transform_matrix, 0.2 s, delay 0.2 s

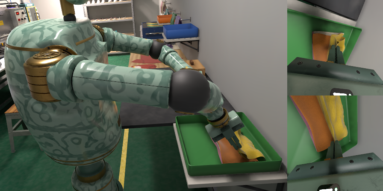R 562 -101 70, 52 0 -85, 85 0 52, 2. L 562 88 70, 53 0 -85, 85 0 53, 3. Base. Camera 260 -745 583, -2 91 -42, 100 -2 -7
right matrix: 0.000 0.852 0.524 0.562 1.000 -0.001 0.002 -0.101 0.002 0.524 -0.852 0.070; gripper: 0.002
left matrix: 0.005 0.848 0.529 0.562 1.000 -0.003 -0.004 0.088 -0.002 0.529 -0.848 0.070; gripper: 0.003
base: 0.000 0.000 0.000

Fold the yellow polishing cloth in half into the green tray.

right matrix: 0.000 0.852 0.523 0.532 1.000 -0.001 0.001 -0.101 0.001 0.523 -0.852 0.049; gripper: 0.000
left matrix: 0.005 0.849 0.528 0.533 1.000 -0.004 -0.003 0.088 -0.001 0.528 -0.849 0.049; gripper: 0.006
